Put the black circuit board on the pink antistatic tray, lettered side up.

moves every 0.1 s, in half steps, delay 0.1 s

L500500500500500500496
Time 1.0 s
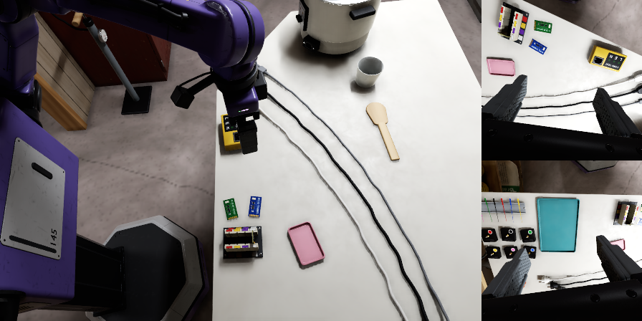C562 R482604228500600500478500597094e425586180 L488624332500600500478500597094e409560359

L499506492502502496500
L498514480501502488489
L494526462502506480500
L491538447503506472490
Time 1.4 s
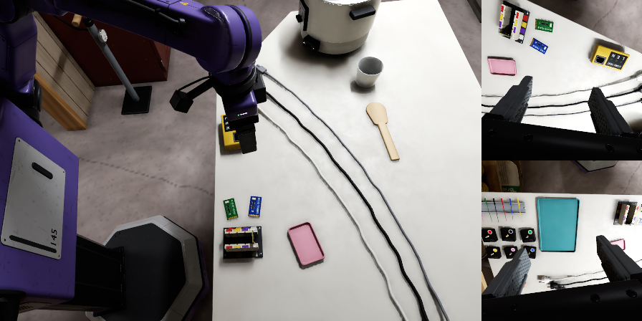C562 R482605228500600500478500597094e425586180 L489625331503600500478500598080e409560358

L487550431505510463500
L486560421506510457491e453472454
L486566415506512455500e460478458
L484570413506510453500e470486459
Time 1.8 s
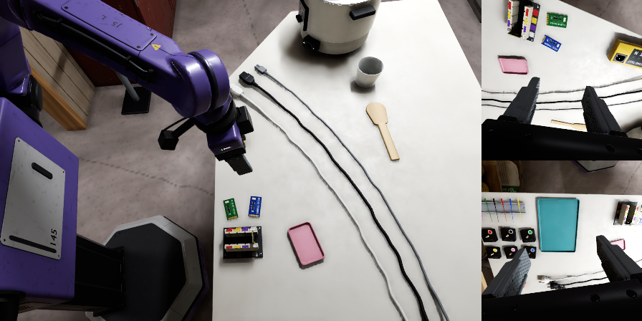C562 R482604228500600500478500597094e425586180 L487633320522597503483501599061e402556353

L485558427504510461500e490496483
L489538451e512506521
L494516475e534516559
Le548528582
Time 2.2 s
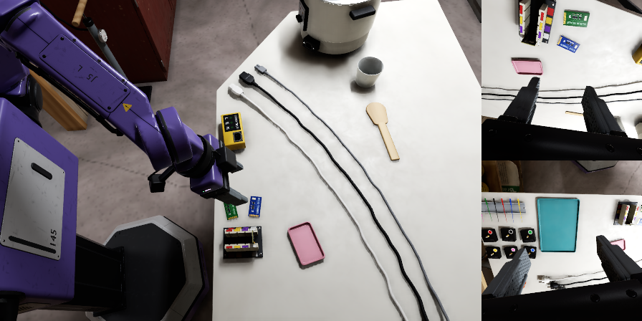C562 R482605228500600500478500597094e425586180 L485642309541591504488501599061e400554349

Le555538591
Le557550593
Le559560589
Le560570585
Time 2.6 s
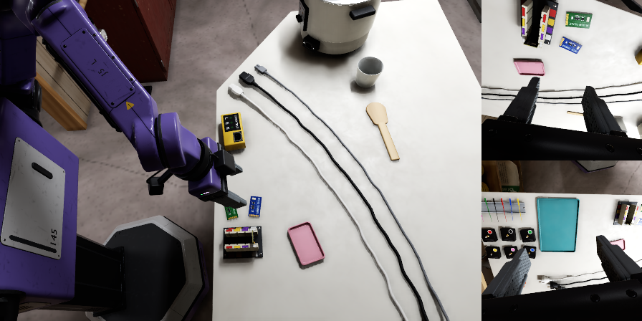C562 R482604228500600500478500597094e425586180 L484642309541591503489502599061e408559362

L502502500500500498491e557576575
L500520480501502486500e546558538
L496544454503506472500e531530491
L492562433504510461500e519508450
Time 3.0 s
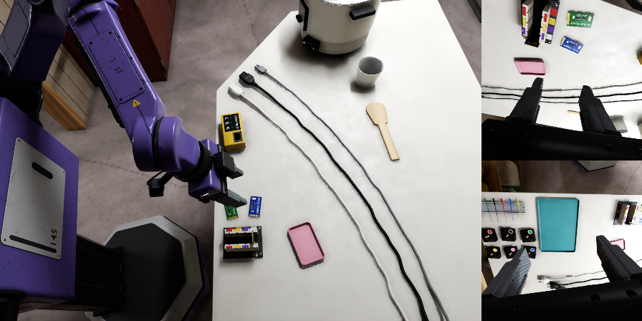C562 R482604228500600500478500597094e425586180 L485643308542590503489502599052e417570374

L491570425506512457500e515498424
L495568432504512457500e512498416
L499564444504510461500e512502418
L502556458503508470500
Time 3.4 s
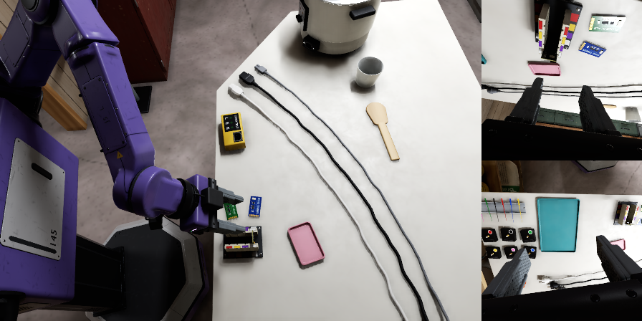C562 R482605228500600500478500597094e425586180 L484654297563577503494501600052e420571365

L505550467502506480500
L506540477
L507532485
hold
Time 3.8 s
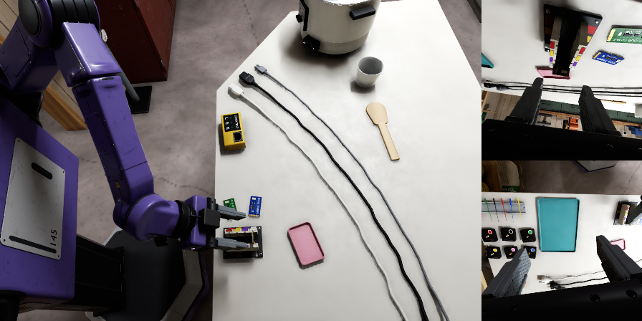C562 R482605228500600500478500597094e425586180 L485662292571570502497500600052e422573355

L502510496
hold
hold
hold
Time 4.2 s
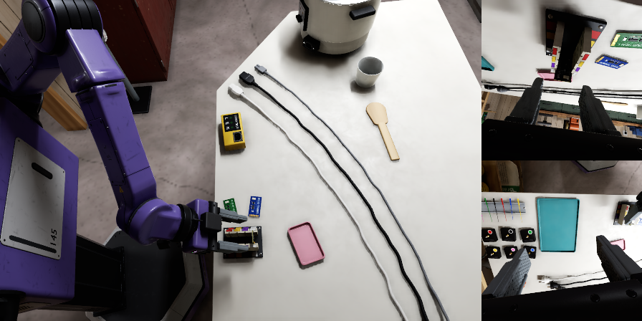C562 R482605228500600500478500597094e425586180 L485663291572570502498500600052e423575353

L508506501499500492496
L516512502501500486490
L522518504500500480500
L526520501500500478494
L524518502500500478500e514524483
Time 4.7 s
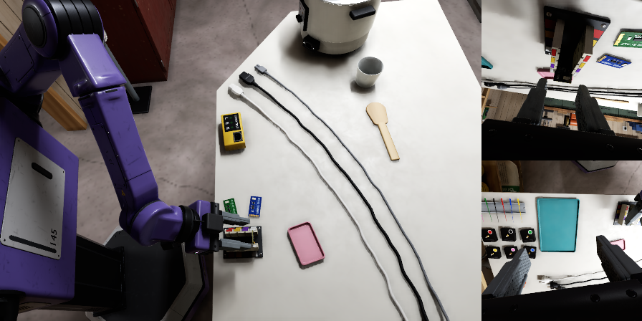C562 R482604228500600500478500597094e425586180 L487665291576566502498500600042e423575351

L522516500500500482500e517528492
L516510500501500486500e518528502
L512508501501500490500e517526508
Le515524513
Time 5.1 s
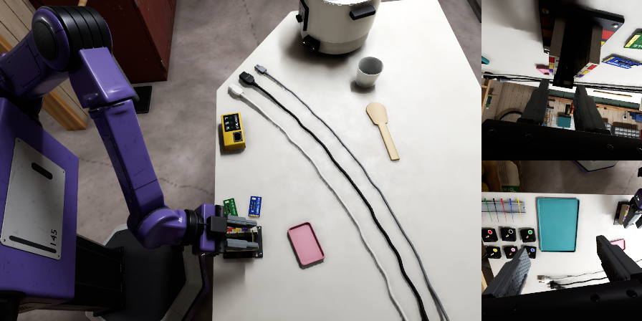C562 R482605228500600500478500597094e425586180 L491667291582557502497500600036e426579349

L504502500499500494500
Le509514513
hold
hold
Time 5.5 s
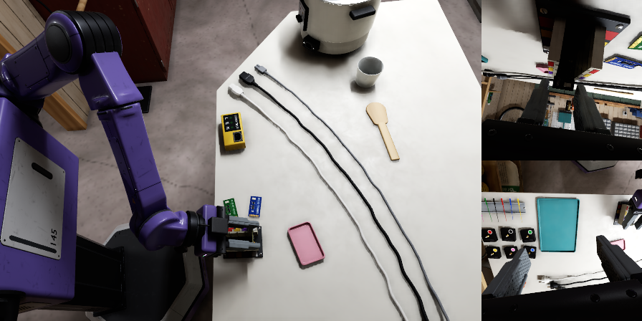C562 R482605228500600500478500597094e425586180 L492668291584555502497500600036e428583350

L500500500500500500487
hold
hold
L498500500
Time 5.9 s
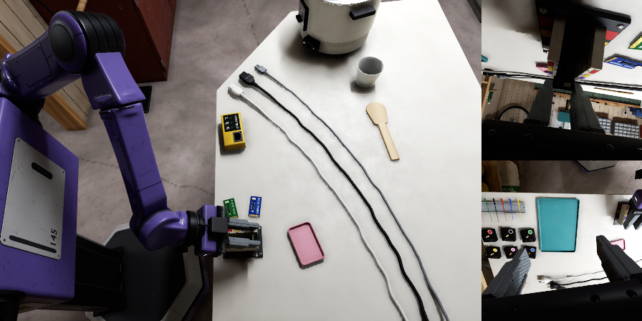C562 R482604228500600500478500597094e425586180 L492668291584554502497500600027e428583351

L498500500500500500495
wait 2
L500492500
L500480500
L500462500
L500448500
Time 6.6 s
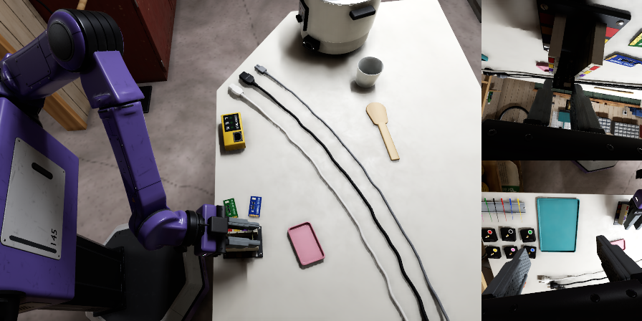C562 R482605228500600500478500597094e425586180 L492667291584554502497500600027e428583351

L500442500500502500500
L502444500502508502500
L510456499505520506500
L518472498507534507500
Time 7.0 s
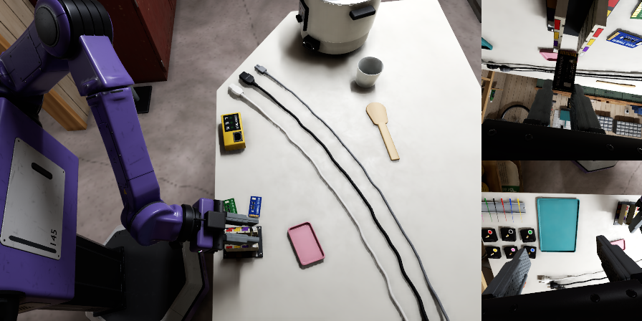C562 R482605228500600500478500597094e425586180 L492658291584555501500499600027e425578354

L526486498509544509500e500506566
L532494499509548511500e503514568
L538498500509550511500
L542500500509550511500
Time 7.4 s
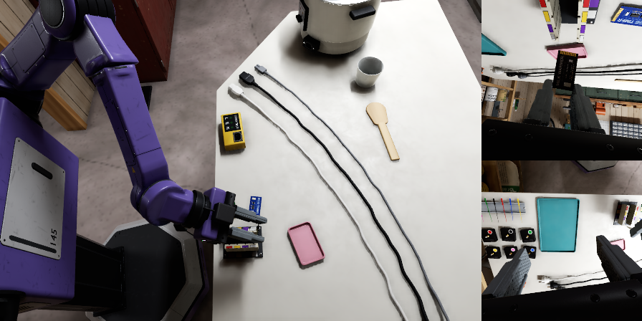C562 R482605228500600500478500597094e425586180 L495656291580559487519496598027e425577363

L546504502511550511500
L548506501511550511500
L551510503511550511500
L553510503509550511500e513524511
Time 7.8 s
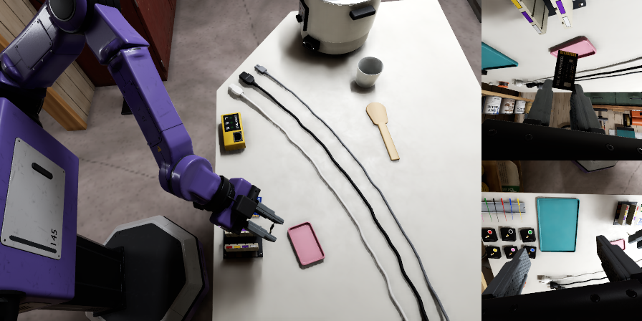C562 R482604228500600500478500597094e425586180 L503656291568566469547492588027e425579369

L552510501509550509500e527558526
L552512501509550509500
L546518502509550509500
L542522502509552511500
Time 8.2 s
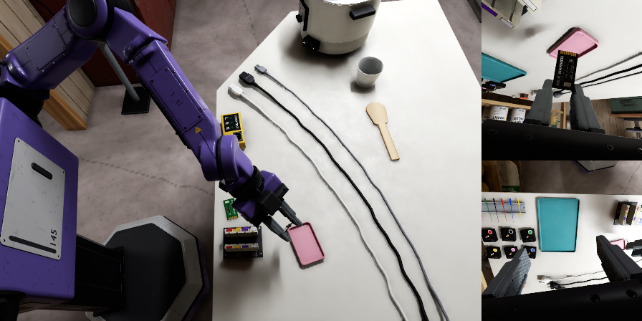C562 R482605228500600500478500597094e425586180 L511658291554572457569491572027e428586372

L534526503509552511500
L528528499509552511500
L518528498509548509500
L512528497509544507500
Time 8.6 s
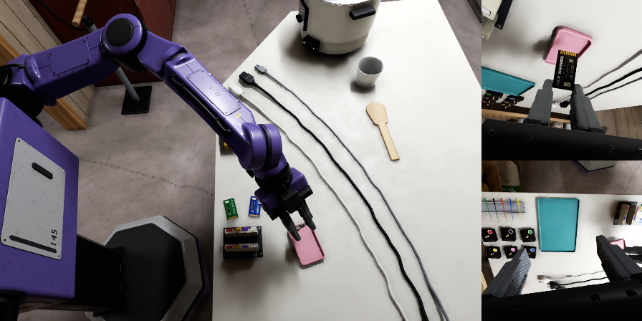C562 R482604228500600500478500597094e425586180 L517662291536577448587493550027e434605374

L506524497507534505500
L500518498505524506500
L498510498502514504500
hold
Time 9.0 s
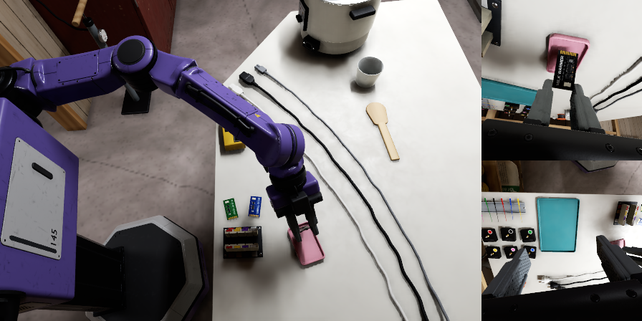C562 R482605228500600500478500597094e425586180 L518666291523580445594495533027e436613368

hold
hold
hold
L502508500500500500509
L504516498500498500500
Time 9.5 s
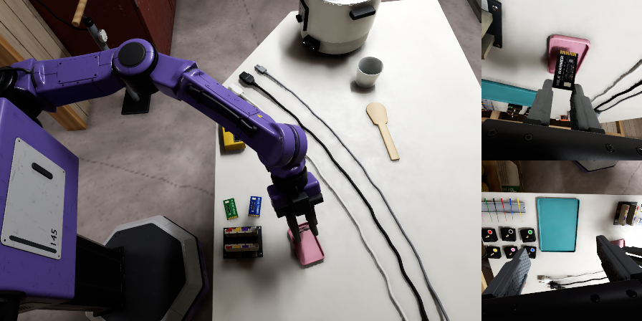C562 R482605228500600500478500597094e425586180 L518666291522581445595495531027e436614367

L505522493
L507522487
L506522481
L508520479
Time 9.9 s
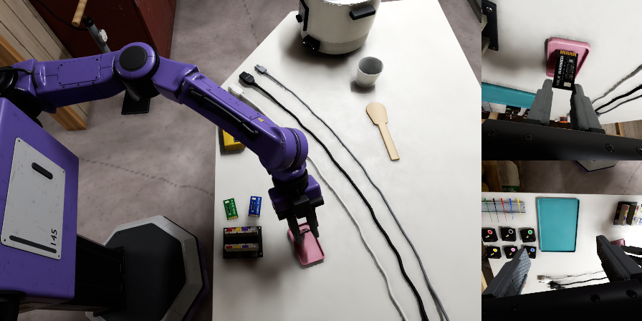C562 R482605228500600500478500597094e425586180 L518669290522581445595495531028e436616365

L508522479
L508526479
L508528481
L506528483
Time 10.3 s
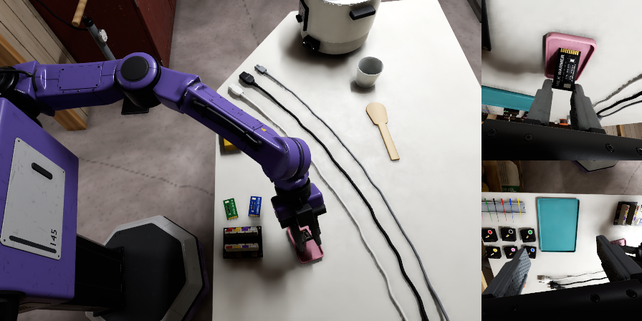C562 R482605228500600500478500597094e425586180 L520672286522581445595495531028e437618360

L505528487
L505524491
L504520496
L502514496
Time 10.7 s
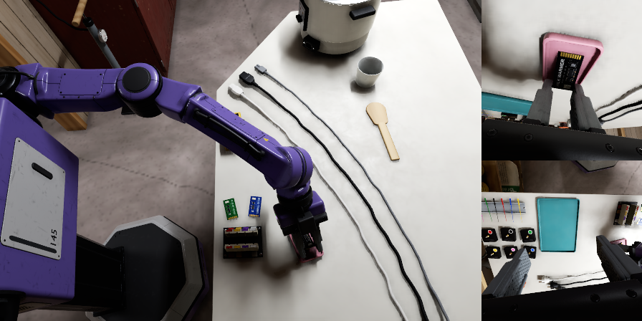C562 R482605228500600500478500597094e425586180 L521677284522581445595495532028e437621356

hold
L500504500
hold
hold
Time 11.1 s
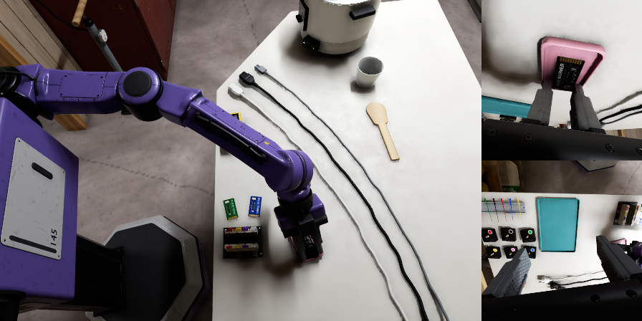C562 R482605228500600500478500597094e425586180 L521679284522581445595495532028e437622355

L500500500500500500510
hold
L500500500500500500496
hold
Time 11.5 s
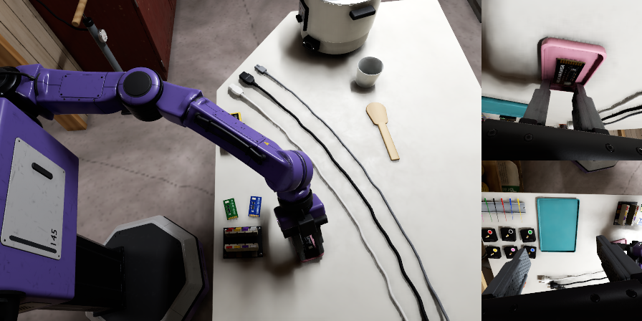C562 R482605228500600500478500597094e425586180 L521679284522581445595495532033e437622355

hold
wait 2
L500488500
L498472500
L494448501e502474518
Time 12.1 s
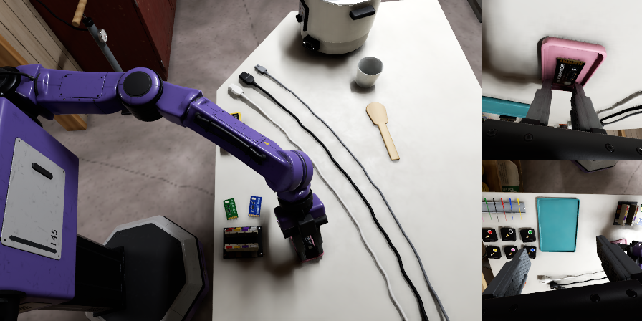C562 R482605228500600500478500597094e425586180 L521679284522581445595495532029e437622355

L486426503e501462532
L476404504e498448544
L465388507500500500531
L453388511
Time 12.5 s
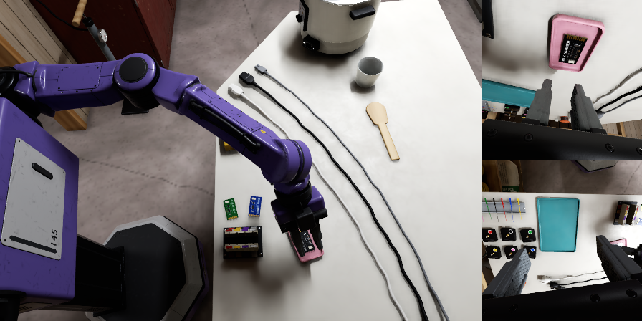C562 R482604228500600500478500597094e425586180 L519667284523581445595495532029e437617359

L449396511500500500540
L455420510500502500540
L467444507500502500540
L480468504500502502540
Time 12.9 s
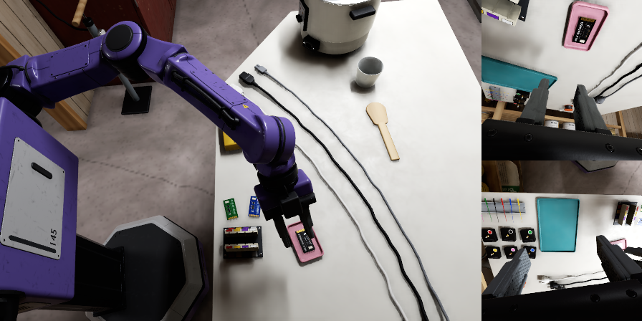C562 R482604228500600500478500597094e425586180 L512651286523581446595494532053e435605369

L490486503500500502526
L496494500
hold
hold
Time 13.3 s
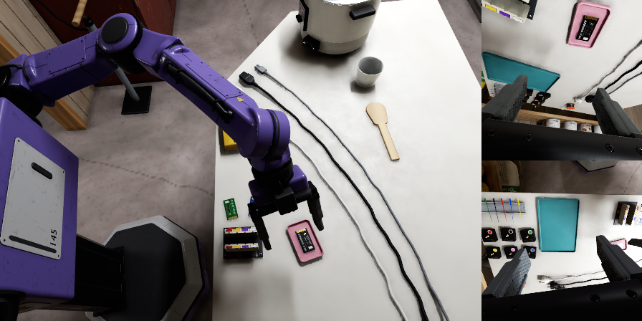C562 R482605228500600500478500597094e425586180 L510648286523581446595495532094e434602371

hold
hold
hold
hold
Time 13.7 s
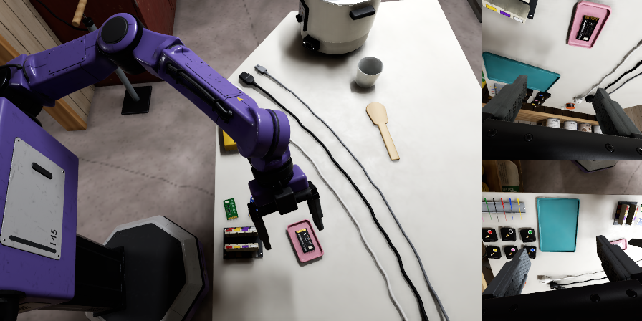C562 R482605228500600500478500597094e425586180 L510648286522581446595495532094e434602371

hold
hold
hold
hold
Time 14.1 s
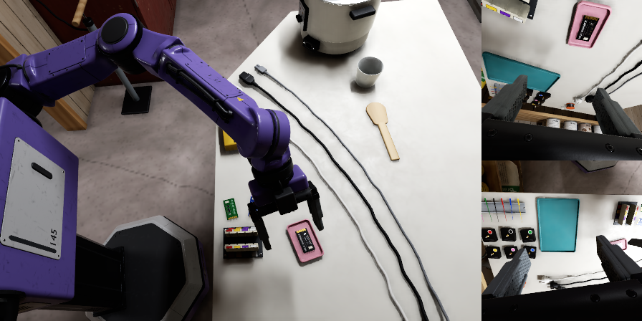C562 R482605228500600500478500597094e425586180 L510648286522581446595495532094e434602371

done
